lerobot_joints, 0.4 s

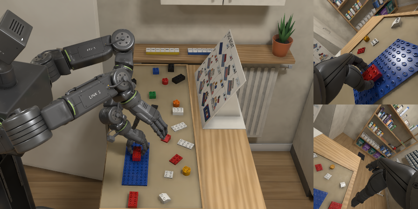R joints 131 19 -110 95 92 -71 75, 537 -10 331, 0 0 -100, 100 0 0, 81, tips 13 -10 103, 18 89 104, 3 90 105, -11 90 102, -24 88 86. L joints 106 38 -133 130 39 -71 120, 445 152 40, 0 0 -100, -98 -21 0, 27, tips 13 -18 104, 19 -58 105, 5 -58 105, -9 -36 47, -18 -35 43. Torso joints 724. Base. Camera 772 -877 1172, -18 75 -64, 97 25 1
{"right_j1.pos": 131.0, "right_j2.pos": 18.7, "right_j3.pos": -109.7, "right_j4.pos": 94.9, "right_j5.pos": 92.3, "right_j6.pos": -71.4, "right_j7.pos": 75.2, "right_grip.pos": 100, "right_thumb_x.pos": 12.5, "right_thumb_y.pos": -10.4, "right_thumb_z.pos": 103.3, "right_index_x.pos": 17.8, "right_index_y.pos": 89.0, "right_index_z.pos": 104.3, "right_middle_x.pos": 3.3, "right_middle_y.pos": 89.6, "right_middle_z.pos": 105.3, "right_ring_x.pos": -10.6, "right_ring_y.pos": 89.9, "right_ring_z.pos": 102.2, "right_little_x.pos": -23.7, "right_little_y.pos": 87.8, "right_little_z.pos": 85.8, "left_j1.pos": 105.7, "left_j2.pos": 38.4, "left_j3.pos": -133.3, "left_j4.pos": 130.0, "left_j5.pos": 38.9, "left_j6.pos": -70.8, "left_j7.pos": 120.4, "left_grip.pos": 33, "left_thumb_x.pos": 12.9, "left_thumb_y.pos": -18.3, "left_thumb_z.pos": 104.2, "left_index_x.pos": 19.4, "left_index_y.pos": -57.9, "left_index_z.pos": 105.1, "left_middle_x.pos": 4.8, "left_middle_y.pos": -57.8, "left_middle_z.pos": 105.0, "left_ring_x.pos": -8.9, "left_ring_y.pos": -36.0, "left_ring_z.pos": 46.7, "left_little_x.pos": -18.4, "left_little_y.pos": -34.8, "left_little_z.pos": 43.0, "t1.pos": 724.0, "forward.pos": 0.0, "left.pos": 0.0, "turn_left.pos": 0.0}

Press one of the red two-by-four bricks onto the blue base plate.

{"right_j1.pos": 130.9, "right_j2.pos": 18.6, "right_j3.pos": -109.7, "right_j4.pos": 94.8, "right_j5.pos": 92.3, "right_j6.pos": -71.4, "right_j7.pos": 75.1, "right_grip.pos": 100, "right_thumb_x.pos": 12.5, "right_thumb_y.pos": -10.3, "right_thumb_z.pos": 103.3, "right_index_x.pos": 17.8, "right_index_y.pos": 89.0, "right_index_z.pos": 104.3, "right_middle_x.pos": 3.3, "right_middle_y.pos": 89.6, "right_middle_z.pos": 105.3, "right_ring_x.pos": -10.6, "right_ring_y.pos": 89.9, "right_ring_z.pos": 102.2, "right_little_x.pos": -23.7, "right_little_y.pos": 87.8, "right_little_z.pos": 85.8, "left_j1.pos": 104.8, "left_j2.pos": 38.3, "left_j3.pos": -133.5, "left_j4.pos": 129.5, "left_j5.pos": 38.0, "left_j6.pos": -70.6, "left_j7.pos": 120.6, "left_grip.pos": 15, "left_thumb_x.pos": 13.5, "left_thumb_y.pos": -32.5, "left_thumb_z.pos": 101.1, "left_index_x.pos": 18.7, "left_index_y.pos": -50.1, "left_index_z.pos": 103.2, "left_middle_x.pos": 5.3, "left_middle_y.pos": -51.3, "left_middle_z.pos": 102.7, "left_ring_x.pos": -9.1, "left_ring_y.pos": -36.2, "left_ring_z.pos": 46.4, "left_little_x.pos": -17.8, "left_little_y.pos": -34.0, "left_little_z.pos": 43.7, "t1.pos": 724.0, "forward.pos": -0.1, "left.pos": -0.1, "turn_left.pos": 0.0}
